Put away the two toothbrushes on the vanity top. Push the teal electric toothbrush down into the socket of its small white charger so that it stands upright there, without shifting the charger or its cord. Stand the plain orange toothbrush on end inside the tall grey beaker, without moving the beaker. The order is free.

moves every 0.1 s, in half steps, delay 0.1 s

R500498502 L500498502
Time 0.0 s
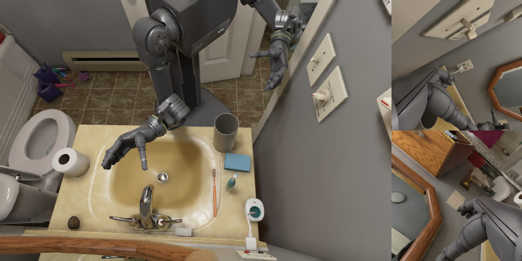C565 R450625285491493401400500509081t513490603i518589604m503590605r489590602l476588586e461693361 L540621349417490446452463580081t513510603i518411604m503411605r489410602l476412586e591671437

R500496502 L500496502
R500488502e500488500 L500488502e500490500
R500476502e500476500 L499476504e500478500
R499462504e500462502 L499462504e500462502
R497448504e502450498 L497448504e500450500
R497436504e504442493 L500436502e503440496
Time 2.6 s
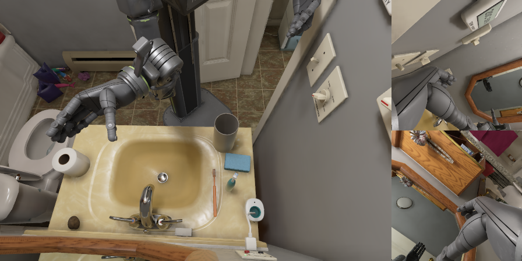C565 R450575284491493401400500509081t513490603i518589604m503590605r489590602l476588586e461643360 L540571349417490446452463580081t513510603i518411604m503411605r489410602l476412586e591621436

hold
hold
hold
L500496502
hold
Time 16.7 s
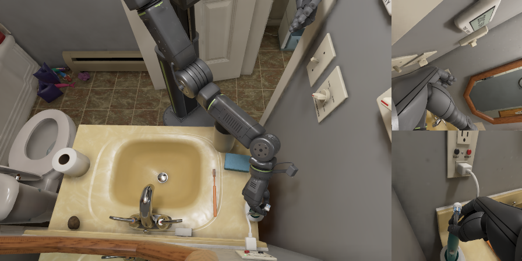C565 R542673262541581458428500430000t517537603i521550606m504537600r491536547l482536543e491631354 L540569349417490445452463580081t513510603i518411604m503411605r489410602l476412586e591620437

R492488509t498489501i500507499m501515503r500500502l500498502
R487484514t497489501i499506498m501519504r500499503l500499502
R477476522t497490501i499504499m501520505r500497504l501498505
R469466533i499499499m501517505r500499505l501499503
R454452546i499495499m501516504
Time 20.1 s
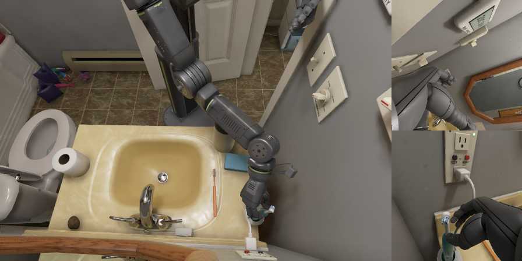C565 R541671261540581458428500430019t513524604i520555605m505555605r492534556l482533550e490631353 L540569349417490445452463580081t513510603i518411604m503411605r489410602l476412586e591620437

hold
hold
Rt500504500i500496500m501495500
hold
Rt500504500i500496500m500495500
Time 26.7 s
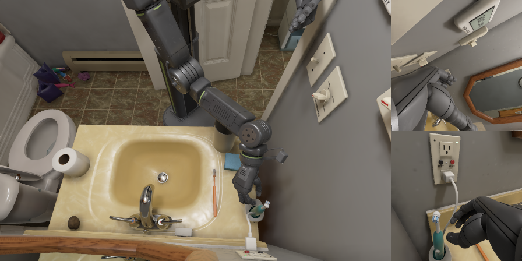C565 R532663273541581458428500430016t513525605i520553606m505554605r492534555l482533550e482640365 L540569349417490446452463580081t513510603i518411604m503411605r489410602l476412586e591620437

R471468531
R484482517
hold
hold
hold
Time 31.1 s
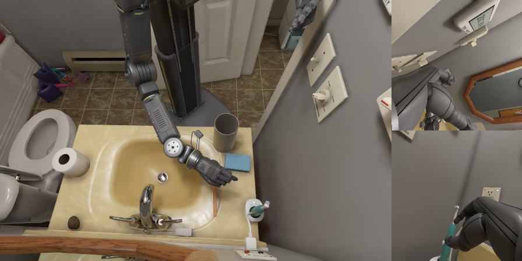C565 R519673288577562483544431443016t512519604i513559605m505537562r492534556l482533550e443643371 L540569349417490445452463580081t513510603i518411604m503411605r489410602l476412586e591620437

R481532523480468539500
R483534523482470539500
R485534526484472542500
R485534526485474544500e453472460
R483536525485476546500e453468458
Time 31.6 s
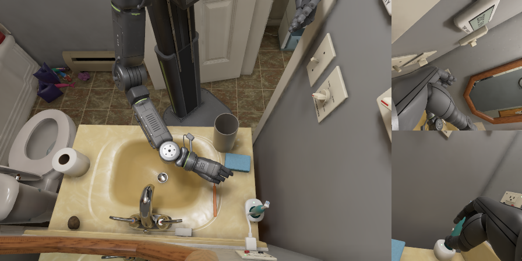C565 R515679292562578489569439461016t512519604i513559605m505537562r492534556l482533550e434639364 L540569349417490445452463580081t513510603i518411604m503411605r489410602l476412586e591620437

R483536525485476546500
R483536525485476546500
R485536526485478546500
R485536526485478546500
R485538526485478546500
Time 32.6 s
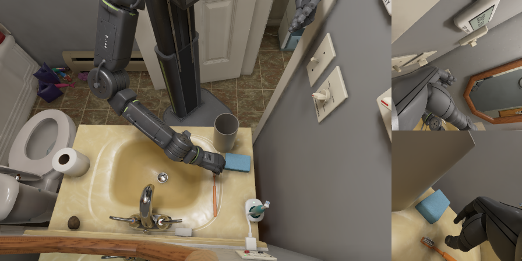C565 R508696301509598482599490496016t512519604i513559605m505537562r492534556l482533550e427630352 L540569349417490445452463580081t513510603i518411604m503411605r489410602l476412586e591620437

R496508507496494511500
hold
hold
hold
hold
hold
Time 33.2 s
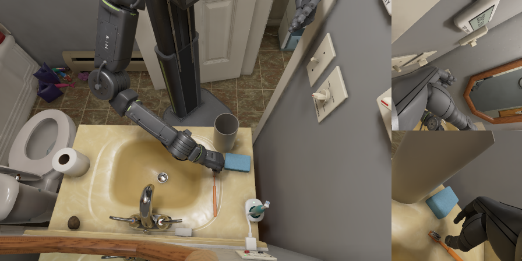C565 R507697302504598480600495499016t512519604i513559605m505537562r492534556l482533550e427630352 L540569349417490446452463580081t513510603i518411604m503411605r489410602l476412586e591620437

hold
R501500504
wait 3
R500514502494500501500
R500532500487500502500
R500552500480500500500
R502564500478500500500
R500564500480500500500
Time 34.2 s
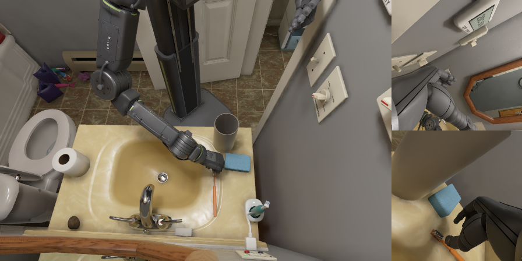C565 R507703302504597474600496499016t512519604i513559605m505537562r492534556l482533550e429633354 L540569349417490445452463580081t513510603i518411604m503411605r489410602l476412586e591620437

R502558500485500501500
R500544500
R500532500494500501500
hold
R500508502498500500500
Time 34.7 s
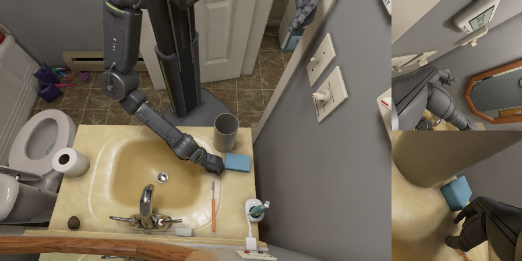C565 R508712301504594466600496500016t512519604i513559605m505537562r492534556l482533550e434635355 L540569349417490445452463580081t513510603i518411604m503411605r489410602l476412586e591620437

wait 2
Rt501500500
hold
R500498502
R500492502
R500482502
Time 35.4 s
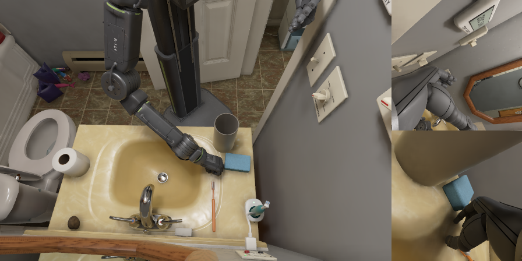C565 R507713301504594466600496500016t512519604i513559605m505537562r492534556l482533550e434635355 L540569349417490446452463580081t513510603i518411604m503411605r489410602l476412586e591620437

R499468494
R497462485
R496468467
R494480450
R493496442
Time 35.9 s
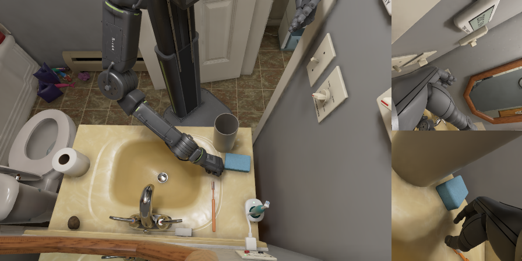C565 R507708298504594466600496500016t513519604i513559605m505537562r492534556l482533550e432633353 L540569349417490446452463580081t513510603i518411604m503411605r489410602l476412586e591620437

R493506444500498500500
R494518458
R494526476
R498528491
R498522498
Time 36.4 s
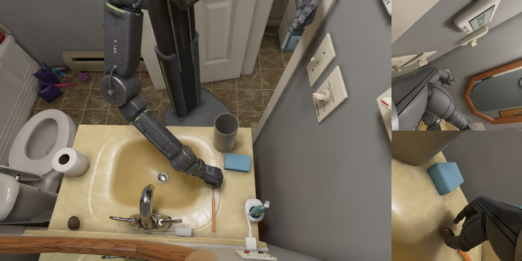C565 R506711289504594466600496501016t513519604i513559605m505537562r492534556l482533550e438632348 L540569349417490445452463580081t513510603i518411604m503411605r489410602l476412586e591620437

R500514502
hold
R500502502
hold
hold
hold
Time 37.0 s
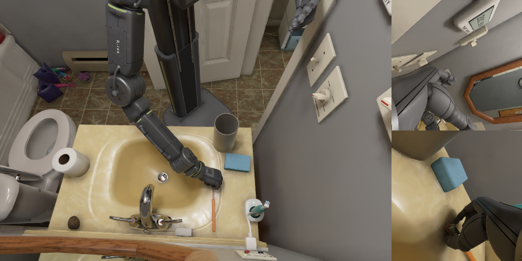C565 R506713289504594466600496501016t513519604i513559605m505537562r492534556l482533550e439633348 L540569349417490446452463580081t513510603i518411604m503411605r489410602l476412586e591620437

R500500500
R500498498
Rt500504500i500496500
hold
Rt500504500
Rt500504500i500496500
Rt500504500i500496500
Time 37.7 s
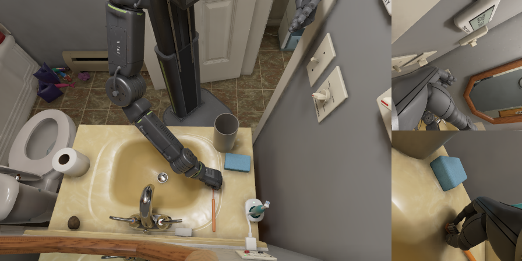C565 R506713288504594466600496501011t512523604i513555605m505536562r492534556l482533550e440633348 L540569349417490445452463580081t513510603i518411604m503411605r489410602l476412586e591620437

Rt500504500i500496500
Rt500504500i500496500
Rt500504500i500496500
Rt500504500i500496500
Rt500501500i500499500
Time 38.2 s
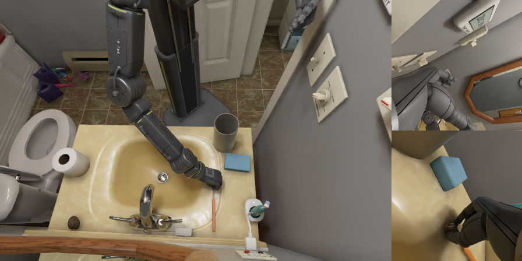C565 R506713288504594466600496501004t512527605i513550606m505536562r492534556l482533550e440633348 L540569349417490446452463580081t513510603i518411604m503411605r489410602l476412586e591620437

Rt500502499i500498499m500500499r500500499l500500499
Rm500500498r500500498l500500498
R500492502t501504499i501496499
R500480502
R497460505502500500500
R494436509506498501500
R489412516510494502500
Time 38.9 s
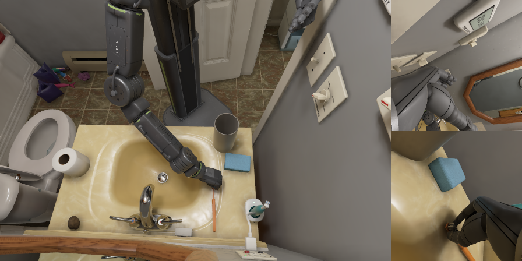C565 R506708289504594467600496501003t513528604i514549606m505536560r492534554l482533549e436631347 L540569349417490446452463580081t513510603i518411604m503411605r489410602l476412586e591620437

R484394519516492503500
R483384525518490503500
R482378529522490504500
R482374531520490504500
R482372537520490504500
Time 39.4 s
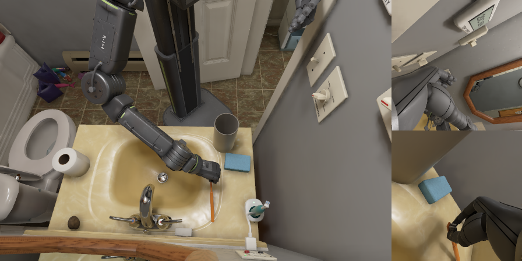C565 R502687293503597478600498506003t513528605i514549606m505536560r492534554l482533548e423621343 L540569349417490446452463580081t513510603i518411604m503411605r489410602l476412586e591620437

R486370542518490503500
R487368546518490503500e453434479
R488364549516492503500
R490362553514494503500
R493360558512494502500
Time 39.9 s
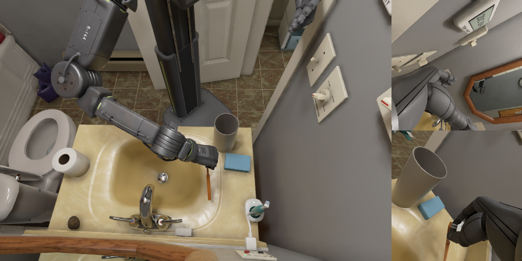C565 R500664300502599488599499511003t513528605i514549606m505536560r492534554l482533548e413607338 L540569349417490446452463580081t513510603i518411604m503411605r489410602l476412586e591620437

R494362562510494502500
R497364565510494502500
R501368567512494502500
R510376573514494503500
R517386581516492503500
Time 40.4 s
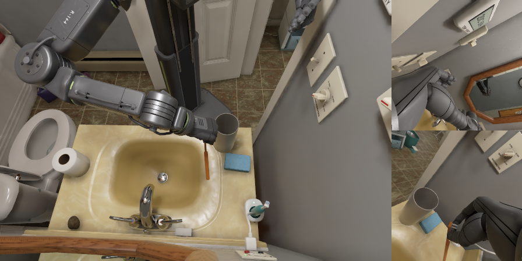C565 R500635313501600495599500515003t513528605i514549606m505536560r492534554l482533548e407590335 L540569349417490446452463580081t513510603i518411604m503411605r489410602l476412586e591620437

R530402587516492503500
R543422594516490503500
R556446599518490503500e560550467
R566466601518490503500e577554460
R565480592518492503500e579544461
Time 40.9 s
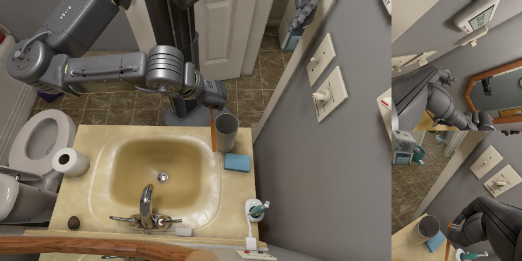C565 R506621329499600504598501520003t513528605i514549606m505536560r492534554l482533548e414592329 L540569349417490445452463580081t513510603i518411604m503411605r489410602l476412586e591620437

R558488579514492503500e570528465
R542492557510494500500e552516476
R524496535506496499500e529508485
hold
R502498509
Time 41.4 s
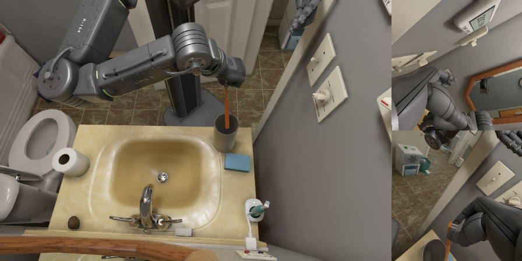C565 R516620341497599512597500524003t513528605i514549606m505536560r492534554l482533548e424596324 L540569349417490445452463580081t513510603i518411604m503411605r489410602l476412586e591620437

hold
hold
hold
R497504516
R492512529
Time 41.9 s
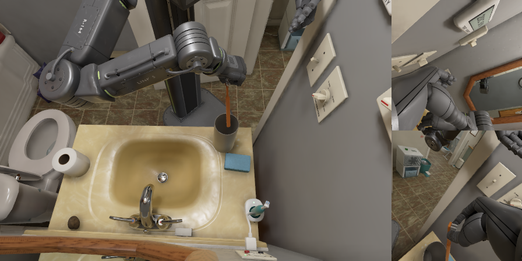C565 R516620343497599513597500524003t513528605i514549606m505536560r492534554l482533548e424596324 L540569349417490445452463580081t513510603i518411604m503411605r489410602l476412586e592620437

R488528538
R486546540
R490564531502500500500
R494576519
R500590502502498498500
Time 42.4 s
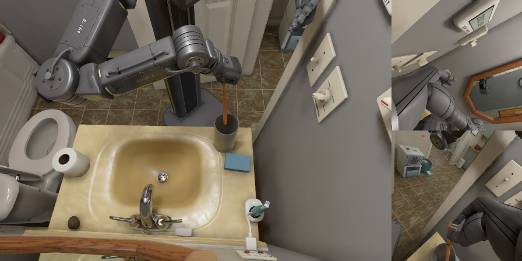C565 R514629348497599513597500524003t513528605i514549606m505536560r492534554l482533548e421598327 L540569349417490446452463580081t513510603i518411604m503411605r489410602l476412586e592620437

R503598486503498496500
R508606471505498497500
R510608461505498497500
R513612454507498497500
R514610452505498497500
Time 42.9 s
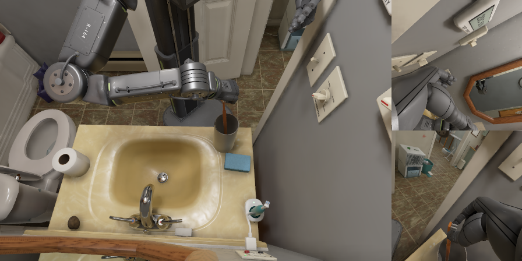C565 R516649343499599517597497525003t513528604i514549606m505536560r492534554l482533548e420604330 L540569349417490445452463580081t513510603i518411604m503411605r489410602l476412586e592620437

R513608454505498497500
R512600462
R507586475502498498500
R505568487
R501550494
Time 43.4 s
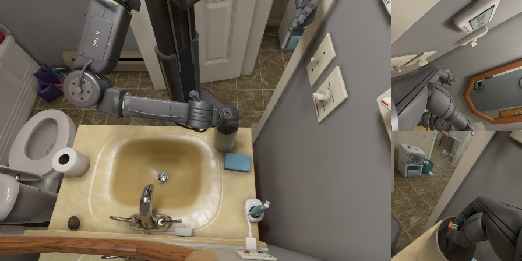C565 R518668335500598520596495527003t513528604i514549606m505536560r492534554l482533548e425613333 L540569349417490445452463580081t513510603i518411604m503411605r489410602l476412586e592620437

R500536500
hold
hold
R500502502
hold
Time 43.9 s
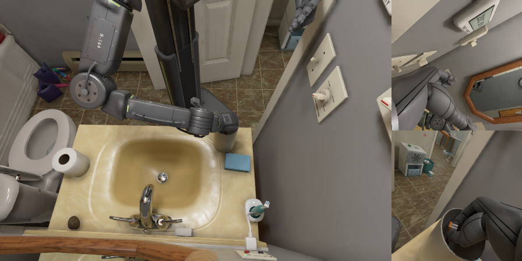C565 R518673335500598520596495527003t513528605i514549606m505536560r492534554l482533548e426615334 L540569349417490446452463580081t513510603i518411604m503411605r489410602l476412586e592620437

hold
R500500502t500502500i500498500r500500499
Rt500501500i500499500r500500499
Rt500499500i500501500r500500501
R500496502t500499500r500500501
R500486502t500498500i500502500
R500472502t500497500i500503500
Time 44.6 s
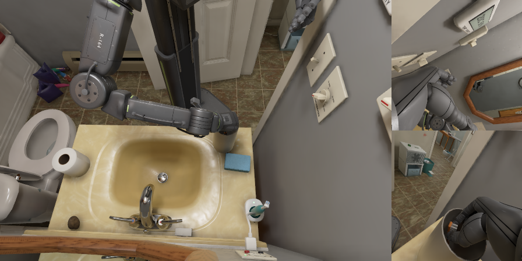C565 R518673335500598520596495527005t513526605i514551606m505536560r492534554l482533548e426615334 L540569349417490445452463580081t513510603i518411604m503411605r489410602l476412586e592620437

R500456502t500495500i499506500
R500444502t500500499i499502500m500500501l500500501
R503432496t500496500i499506500r500500501
R504422489t500491500i500510500m500500502
R509414475t500485500i500515499
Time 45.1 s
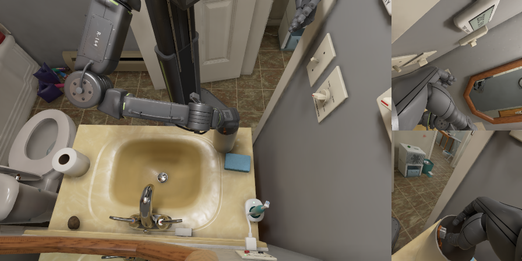C565 R518662334500598520596495527015t513520605i513559606m505536562r492534555l482533549e425611332 L540569349417490446452463580081t513510603i518411604m503411605r489410602l476412586e592620437

R511410464l501500501
R512420462
R511436467t500497500
R506458479
hold
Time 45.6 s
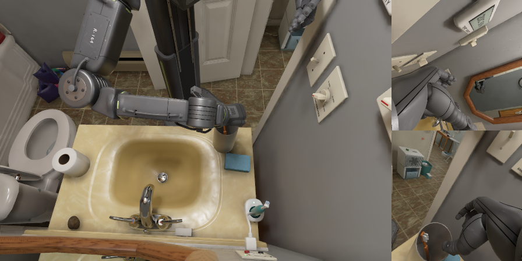C565 R520649327500598520596495527032t513509604i513570605m505536562r492534555l482533550e427606328 L540569349417490445452463580081t513510603i518411604m503411605r489410602l476412586e591620437

hold
hold
hold
hold
hold
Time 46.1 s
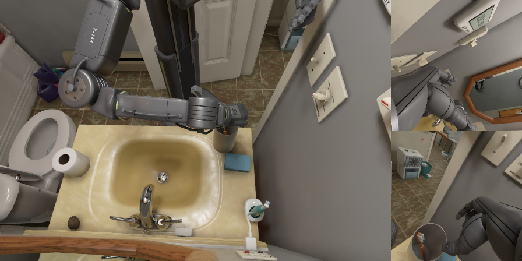C565 R520647326500598520596495527033t513508605i513570605m505536562r492534555l482533550e427606328 L540569349417490446452463580081t513510603i518411604m503411605r489410602l476412586e592620437

hold
hold
hold
hold
hold
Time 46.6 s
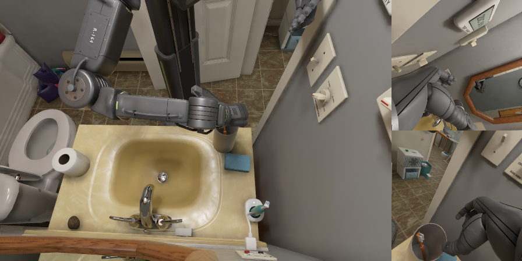C565 R520647326500598520596495527033t513508605i513570605m505536562r492534555l482533550e427606328 L540569349417490446452463580081t513510603i518411604m503411605r489410602l476412586e592620437

done
